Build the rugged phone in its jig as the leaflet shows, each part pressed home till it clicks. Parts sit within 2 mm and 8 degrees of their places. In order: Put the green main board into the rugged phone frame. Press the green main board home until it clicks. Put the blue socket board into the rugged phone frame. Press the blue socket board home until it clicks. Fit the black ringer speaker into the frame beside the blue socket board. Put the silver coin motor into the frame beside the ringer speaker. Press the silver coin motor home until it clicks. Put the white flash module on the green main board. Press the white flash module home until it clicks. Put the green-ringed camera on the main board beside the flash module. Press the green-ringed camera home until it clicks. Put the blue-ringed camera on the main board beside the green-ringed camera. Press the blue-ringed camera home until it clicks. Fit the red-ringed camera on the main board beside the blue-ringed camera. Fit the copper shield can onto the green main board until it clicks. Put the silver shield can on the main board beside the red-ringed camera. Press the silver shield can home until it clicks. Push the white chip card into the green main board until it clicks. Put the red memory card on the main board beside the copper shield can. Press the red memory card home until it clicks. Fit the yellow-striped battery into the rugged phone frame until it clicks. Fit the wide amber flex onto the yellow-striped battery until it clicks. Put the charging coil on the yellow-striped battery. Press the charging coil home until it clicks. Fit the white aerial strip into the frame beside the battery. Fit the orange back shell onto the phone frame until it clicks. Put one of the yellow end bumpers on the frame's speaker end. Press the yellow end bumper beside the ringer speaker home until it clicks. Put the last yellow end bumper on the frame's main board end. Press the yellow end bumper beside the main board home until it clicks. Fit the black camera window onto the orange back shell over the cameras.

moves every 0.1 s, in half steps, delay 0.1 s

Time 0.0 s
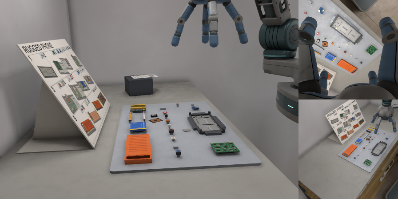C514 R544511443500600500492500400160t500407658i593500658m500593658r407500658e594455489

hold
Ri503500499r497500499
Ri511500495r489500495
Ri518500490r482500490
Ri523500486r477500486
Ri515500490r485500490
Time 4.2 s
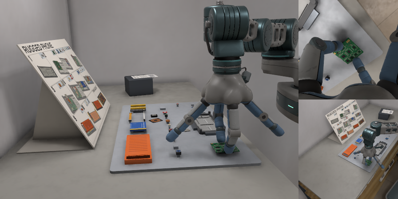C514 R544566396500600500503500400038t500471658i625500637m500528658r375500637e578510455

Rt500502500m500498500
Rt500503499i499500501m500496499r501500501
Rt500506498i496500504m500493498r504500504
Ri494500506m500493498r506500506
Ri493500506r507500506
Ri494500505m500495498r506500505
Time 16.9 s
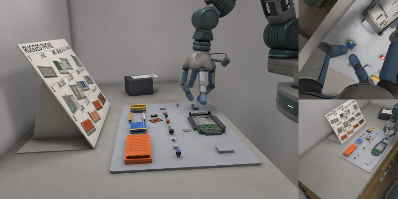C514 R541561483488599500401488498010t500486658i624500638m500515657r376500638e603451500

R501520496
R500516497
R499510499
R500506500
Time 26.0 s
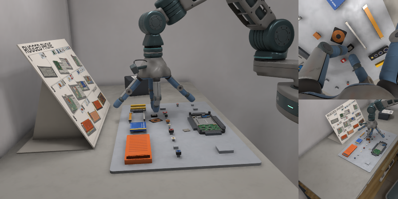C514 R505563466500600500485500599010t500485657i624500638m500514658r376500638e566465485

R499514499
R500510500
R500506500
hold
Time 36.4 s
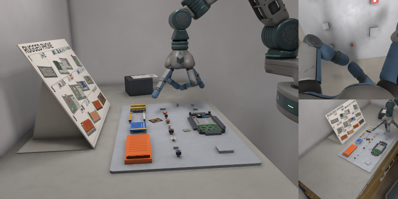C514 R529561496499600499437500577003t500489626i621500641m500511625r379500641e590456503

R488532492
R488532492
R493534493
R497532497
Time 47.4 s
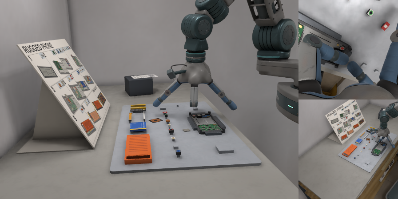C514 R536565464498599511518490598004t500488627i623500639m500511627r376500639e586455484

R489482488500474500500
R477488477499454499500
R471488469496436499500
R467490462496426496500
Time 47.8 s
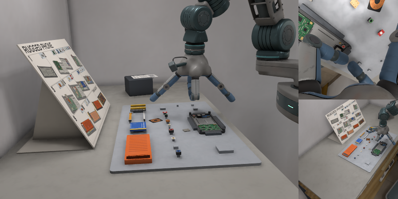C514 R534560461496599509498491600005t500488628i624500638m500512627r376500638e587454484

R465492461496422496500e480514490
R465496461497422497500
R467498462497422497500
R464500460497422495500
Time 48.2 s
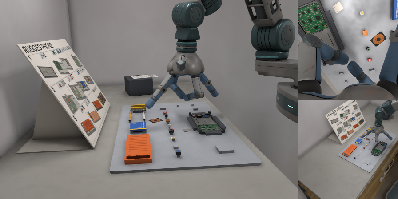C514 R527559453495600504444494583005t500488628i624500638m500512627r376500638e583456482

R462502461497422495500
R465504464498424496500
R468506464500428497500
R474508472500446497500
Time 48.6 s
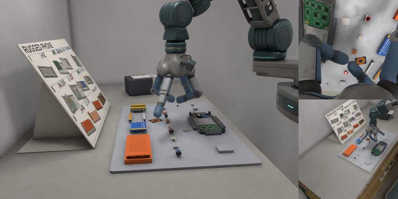C514 R519559444498600500408498539005t500488628i624500638m500512627r376500638e575460477

R483508483500466497500
R493506493500484500500
hold
hold
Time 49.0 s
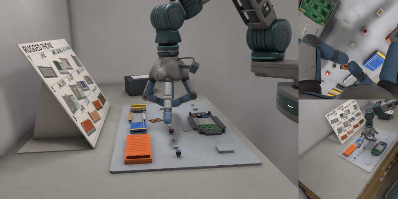C514 R515560440500600500401500511005t500488628i624500638m500512627r376500638e570462473

R501498501500500500500
hold
R501502499
R500514494500504500500
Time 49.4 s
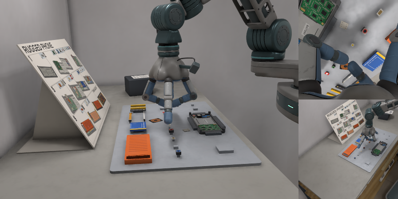C514 R515560440500600500401500510005t500488628i624500638m500512627r376500638e570462473

R499526489500506500500
R498530485500506500500
R498532485500506500500
R496532489500504500500
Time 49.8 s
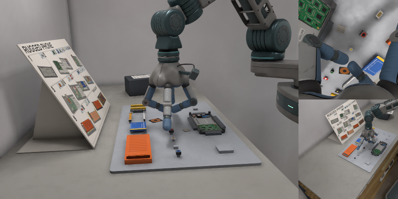C514 R515565438500600500401500514005t500488628i624500638m500512627r376500638e568464471

R498530496e491522495
R500522500500502500500e496516499
R501516501
R501512499
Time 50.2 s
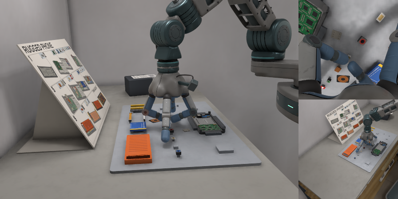C514 R515571436500600500401500516005t500488628i624500638m500512627r376500638e566468470

hold
R500502500
R500500500
hold
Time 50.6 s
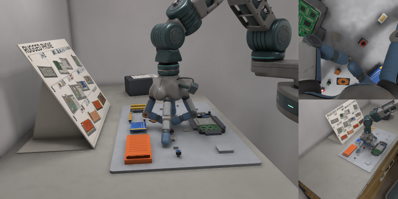C514 R515573436500600500401500516005t500488628i624500638m500512627r376500638e566468469

hold
Rt500505500m500495501
hold
Rt500505500m500495500
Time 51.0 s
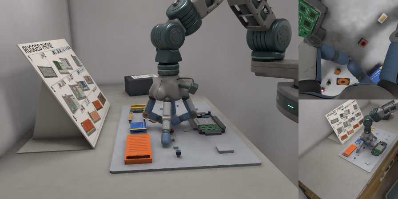C514 R515573436500600500401500516000t500490628i624500638m500510628r376500638e566468469

Rt500501499m500499498
Rt500502497i498500502m500496495r504500503
Rt500503495i494500505m500494493r507500506
Ri493500506
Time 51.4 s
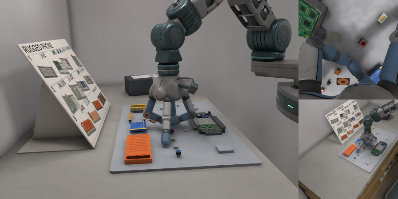C514 R515573436500600500401500516000t500491628i623500639m500509628r378500640e566468469

Rt500504497i493500506m500493494r507500505
Ri493500505r507500505
Ri493500505r507500505
Ri493500505r507500505
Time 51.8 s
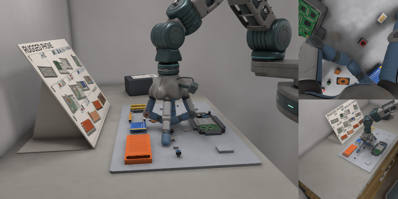C514 R515572436500600500401500516000t500491628i619500643m500509628r383500643e566468469

Ri505500496m500493493r495500496
hold
hold
Ri504500496r495500495
Rr495500496
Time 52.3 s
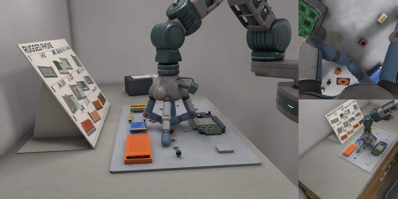C514 R515573436500600500401500516000t500491628i623500640m500509628r379500640e566468469

Rr496500496
hold
hold
hold
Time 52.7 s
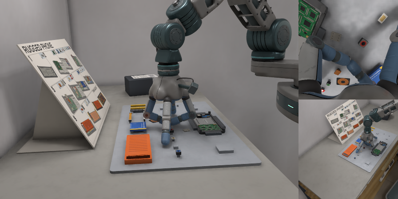C514 R515573436500600500401500516000t500491628i625500637m500509628r373500636e566468469

hold
R500490500
R500478500
R500462500
R500456500
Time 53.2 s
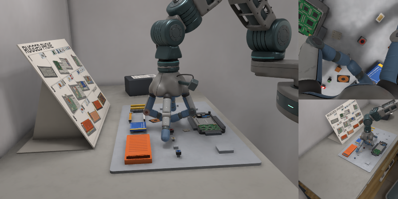C514 R515569436500600500401500516000t500491628i625500637m500509628r373500636e566467470

R507466498500510500500
R518482497500522500500
R534488492500538500500
R545488489500554500500
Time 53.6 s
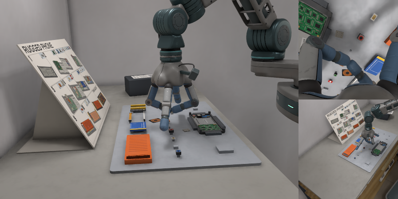C514 R517563436500600500404500527000t500491628i625500637m500509628r373500636e570464471

R552490487500562500500
R554494487500564500500
R556496485499566499500
R556498485499566499500
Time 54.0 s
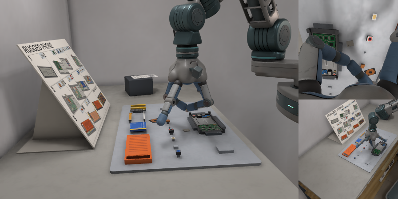C514 R529561433499600500426499567000t500491628i625500637m500509628r373500636e576459472

R554500487501566499500
R554504487501566499500
R554506487500564500500e530498502
R550508488499560499500
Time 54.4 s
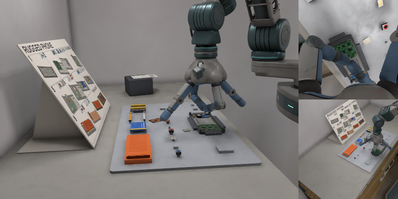C514 R540562430500600501466499594000t500491628i625500637m500509628r373500636e582456472

R538508493499546499500
R524510494500530500500
R511506496500514500500
hold
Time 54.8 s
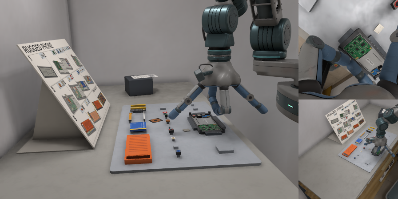C514 R548564428500600500496500600000t500491628i625500637m500509628r373500636e586456472

hold
R500514500499500510500
R501528499498500520500
R501532499500500518500
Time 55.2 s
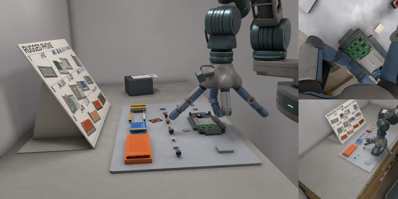C514 R548566428495600500497500600000t500491628i625500637m500509628r373500636e587456472

R500530500499500513500
R500526500
R500518500
R500510500
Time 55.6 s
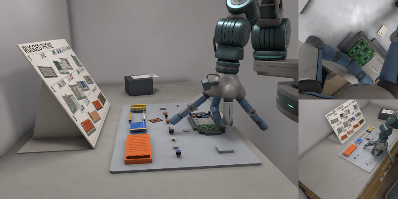C514 R548572428487599499497500600000t500491628i625500637m500509628r373500636e589457469

R500506500
hold
hold
hold
Rt500502499m500496497r499500499
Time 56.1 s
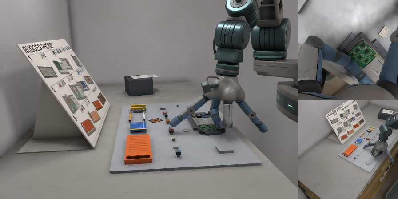C514 R547573428487599499497500600000t500491628i625500637m500509628r373500636e588458469

Rt500500499m500501500r500500501
Rt500498500m500502500
Rt500495500m500505500
Rt500496500m500504500
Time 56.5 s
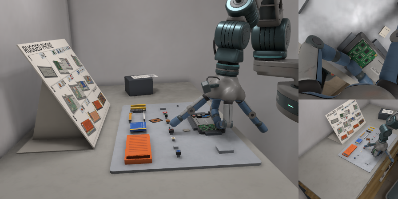C514 R547573428487599499497500600000t500491627i625500637m500510628r374500636e588458469

Ri499500500m500502499r501500501
hold
hold
hold
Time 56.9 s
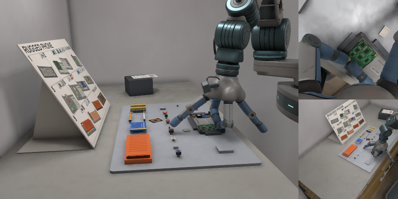C514 R547573428487599499497500600007t500487627i624500638m500513628r374500637e588458469

hold
R500498500i501500500
R500494500
R500490497496500502500r501500501
R499492489490498502500
R498496485486498504500
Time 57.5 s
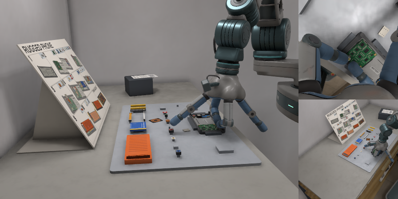C514 R547572428487599498497501600007t500487627i625500638m500513628r375500637e589457469

R498500485486500504500
R499504489490500502500
R500506494
R500508500
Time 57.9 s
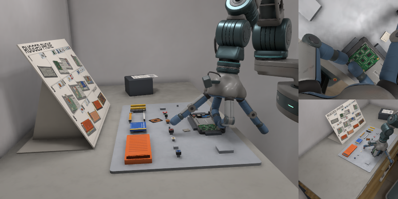C514 R547571424485598489496510599007t500487627i624500638m500513628r375500638e589457471

R499508501
R500508500
R500510500
R500512500
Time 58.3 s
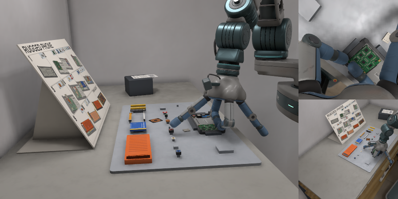C514 R547573424485598489496510599006t500487627i624500638m500512626r375500638e589457470

R501512501m500502504
R500512500m500503505
Rm500505507
Rm500506508
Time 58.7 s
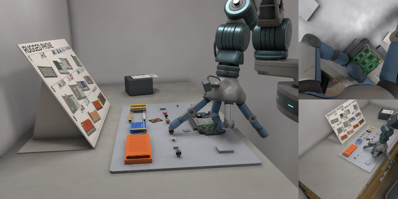C514 R547574424485598489496510599004t500487627i624500638m500510622r375500638e588458470

Rm500506509
Rm500507510
Rm500508511
Rm500509512
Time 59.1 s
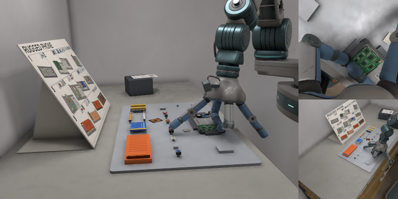C514 R547574424485598489496510599004t500487627i624500638m500510622r375500638e588458470

Rm500509513
Rm500510513
Rm500511513
R501514501m500511513
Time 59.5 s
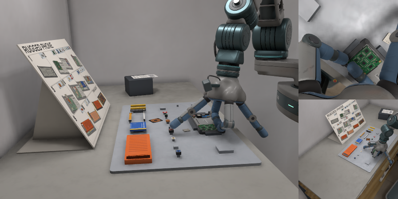C514 R547574424485598489496510599005t500487627i624500638m500511624r375500638e588458470

R501520501m500512514
R501520501500502500500
Rm500513515
Rm500514516
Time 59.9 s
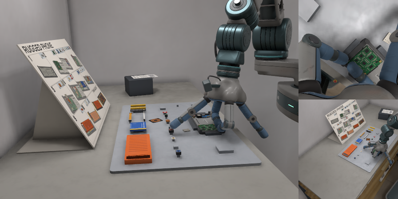C514 R547574424484598489497510599004t500487627i624500638m500510624r375500638e588458470

Rm500515516
Rm500516517
Rm500516518
Rt500501500m500512515
R501506501t500501499i499500501m500504505r501500501
R501490501t500502498i496500503m500500502r504500504
R501482501499502499500t500500501i499500500m500502503r501500500
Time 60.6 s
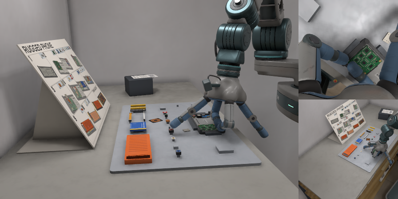C514 R547573424484598490497510599004t500488627i624500638m500511626r376500638e589458470

R500478500t500500501i501500499
R500474500m500501501
R500470500
R500466500
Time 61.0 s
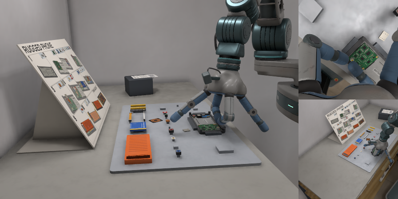C514 R547568424485598489498511599005t500488627i624500638m500512628r376500639e590456472

R499464501
R493468505501492499500
R488478513501480499500
R475486528503464497500
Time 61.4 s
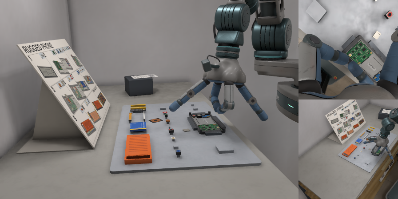C514 R546561425485598489494510599006t500488627i624500638m500512628r376500638e592453476

R462486543504446496500
R452486551507434495500
R451490555507430495500
R452494554507428495500
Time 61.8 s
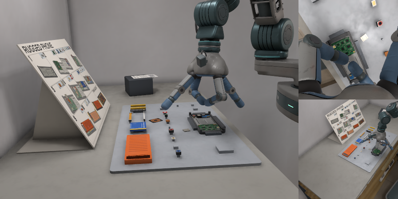C514 R538558434493599488454508589006t500488627i624500638m500512628r376500638e589453480

R451496555507428498500
R449496554508428499500e469520510
R452500554508428499500
R452502554507428501500
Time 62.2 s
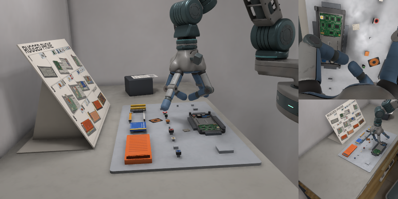C514 R528557446501600492415505553006t500488627i624500638m500512628r376500638e582456483

R452504554507428504500
R454506552507430504500
R455510551507432504500
R464512540504444504500
